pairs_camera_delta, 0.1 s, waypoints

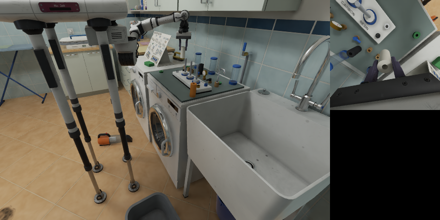R 141 -477 1233, 1 84 54, -99 -7 13, 35. Base. Camera 1307, -1 -85 -53

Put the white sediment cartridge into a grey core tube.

position x=+31 y=+34 z=-141 rotation rx=+0.1 ry=-0.1 rz=+0.8 grip=-35 | base forward=+0 left=+0 turn_left=+0.0
